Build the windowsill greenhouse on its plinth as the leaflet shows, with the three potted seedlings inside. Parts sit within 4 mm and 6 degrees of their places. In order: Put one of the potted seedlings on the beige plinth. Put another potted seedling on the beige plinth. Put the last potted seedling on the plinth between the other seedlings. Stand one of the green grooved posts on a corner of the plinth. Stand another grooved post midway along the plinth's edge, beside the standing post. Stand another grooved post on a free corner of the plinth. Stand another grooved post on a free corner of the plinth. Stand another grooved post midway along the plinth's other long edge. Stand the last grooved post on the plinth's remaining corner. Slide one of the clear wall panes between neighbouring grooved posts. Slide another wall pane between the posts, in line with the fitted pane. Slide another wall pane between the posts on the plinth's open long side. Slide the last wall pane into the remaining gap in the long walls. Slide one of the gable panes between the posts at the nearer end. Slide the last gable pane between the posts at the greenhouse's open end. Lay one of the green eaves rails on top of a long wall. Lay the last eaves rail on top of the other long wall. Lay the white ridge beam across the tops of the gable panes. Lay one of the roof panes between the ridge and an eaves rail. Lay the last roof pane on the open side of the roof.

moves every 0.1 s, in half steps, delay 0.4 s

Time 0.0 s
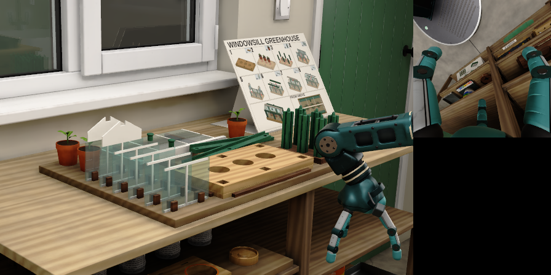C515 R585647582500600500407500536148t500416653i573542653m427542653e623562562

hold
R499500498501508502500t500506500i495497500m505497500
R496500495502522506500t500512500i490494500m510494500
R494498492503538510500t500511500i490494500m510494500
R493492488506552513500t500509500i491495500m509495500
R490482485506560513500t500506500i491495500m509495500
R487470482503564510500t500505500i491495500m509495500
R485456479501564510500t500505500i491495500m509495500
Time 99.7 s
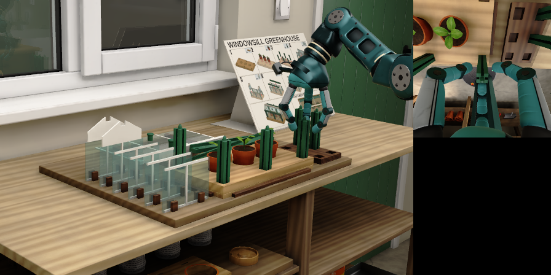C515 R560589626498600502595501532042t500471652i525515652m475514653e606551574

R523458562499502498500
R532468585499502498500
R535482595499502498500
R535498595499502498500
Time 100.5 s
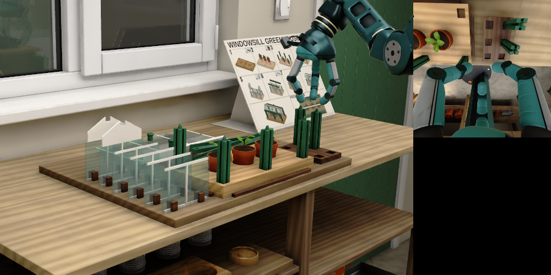C515 R566575643499600501595500530042t500471652i525515652m475515653e605539590

R503516503
hold
hold
R500500500
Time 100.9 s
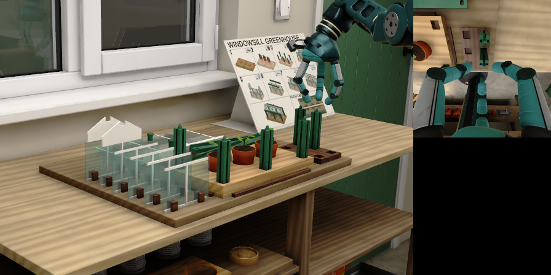C515 R572581659500600499596500529042t500471652i525515652m475515653e607527601

hold
hold
R500520500
R500540500
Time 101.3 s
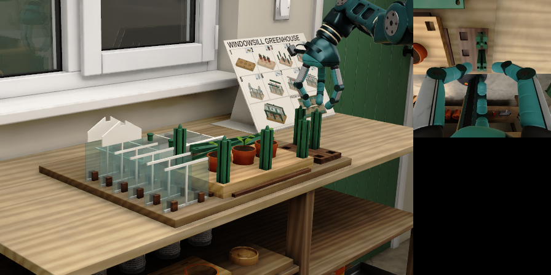C515 R572582659500600500596500528042t500471652i525515652m475515653e607527601

R500542500
R500532500
R500518500
hold
hold
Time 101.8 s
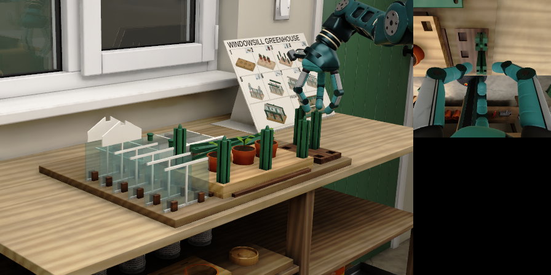C515 R572587660500600500596500529042t500471652i525515652m475515653e607527601

hold
hold
R499500498
hold
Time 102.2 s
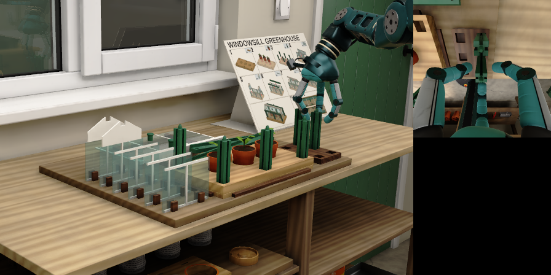C515 R572591660500600500596500529042t500471652i525515652m475515653e607527601

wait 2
Rt500505500i496498500m505497500
Rt500511500i491495500m510494500
Rt500512500i490494500m511494500
Rt500512500i490494500m510494500
Rt500505500i496498500m505497500
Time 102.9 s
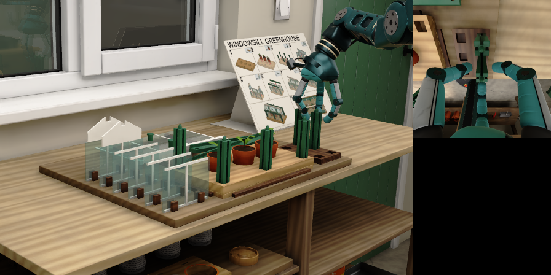C515 R572591659500600500596500529042t500471652i525515652m475515653e607527601

Rt500502499i497498499m503498499
Rt500507496i490494494m508496495
Rt500512493i484491490m513492491
Rt500510495i487493493m509495494
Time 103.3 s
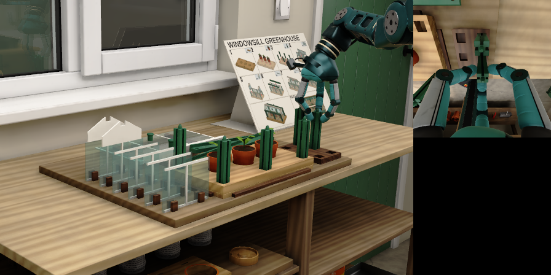C515 R572591659500600500596500529021t500482653i518510653m485509653e607527601

hold
Rm508496496
hold
hold
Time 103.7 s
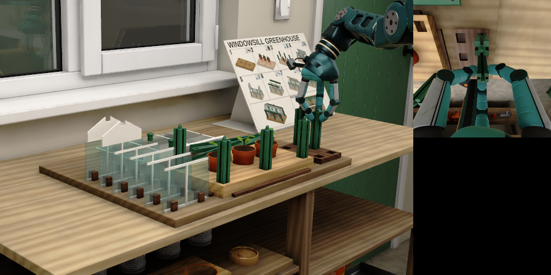C515 R572591659500600500596500529017t500483653i517510652m488507652e607527601

R502482499
R499468498
R486462493501500502500
R470462486504500502500
R444470474508500501500
R421482459511498501500
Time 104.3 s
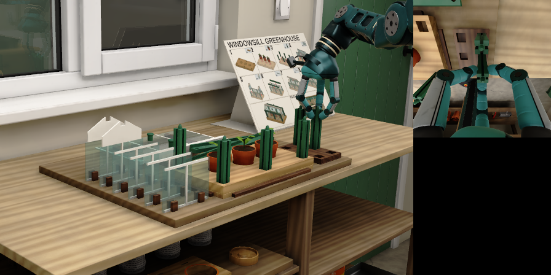C515 R572589659500600500596500528017t500483652i517510652m488507651e607527601

R411492452514498501500
R408496449514498501500
R410498448513500503500i489492494m507496496
R411500447513500503500i489492494
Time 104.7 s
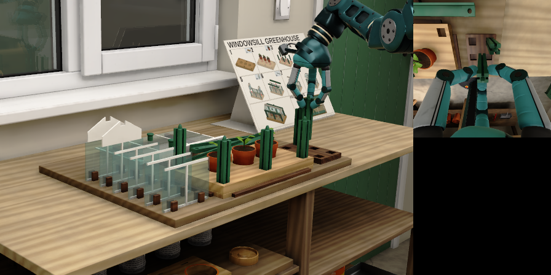C515 R564582656499600505596499529017t500483652i517510652m488507651e604531597

R414500444513500503500i489492494
R414500441510500502500i489492494
R416500437507500502500i489491494
R418498436506500501500i489491494
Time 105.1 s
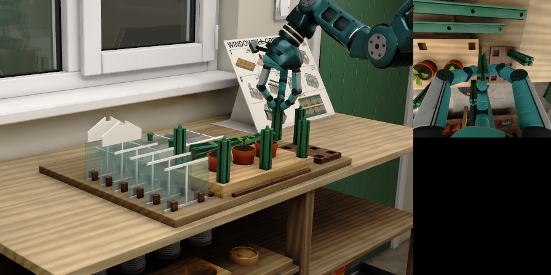C515 R541581643498599516596497529017t500483652i517510652m488507651e594539585

R425500435506500501500i489491494m507496497
R432502437i489491494
R451510450501502502500i489491494
R470516468i489491494
